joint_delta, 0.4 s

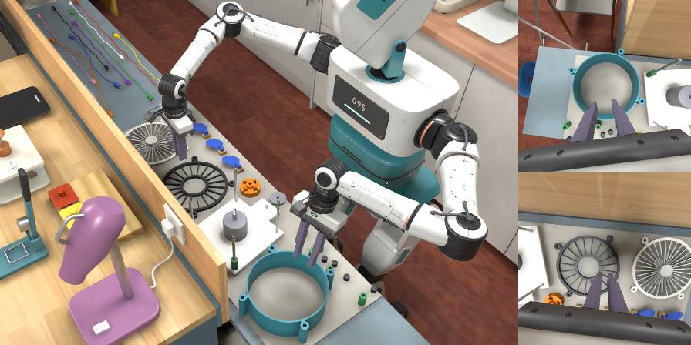R joints 112 53 -122 85 -75 78 -150, 511 -360 117, 0 0 -100, -5 -100 0, 14. L joints 97 45 -91 117 -98 90 -93, 459 182 157, 25 6 -97, 26 -97 1, 34. Torso joints 343. Base. Camera 1010 739 1272, -41 -56 -72, -81 58 1

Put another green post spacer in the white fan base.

R501500500501500501501500 L482685460648459472500500 T499 B500500500
